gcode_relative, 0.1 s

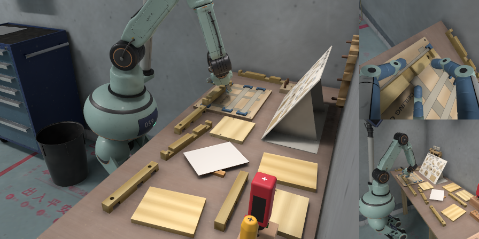R 273 298 72, -25 75 -61, 91 40 12, 61, tips 0 -35 147, 29 17 147, -41 21 146. Base. Camera 769 -968 620, -44 76 -48, 87 49 -2

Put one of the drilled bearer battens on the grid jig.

G91 G1 X0.3 Y-2.3 Z5.1 A-2.5 B-0.8 C-1.4 S55.5
M100 (middle) 1.8 -0.7 -0.1
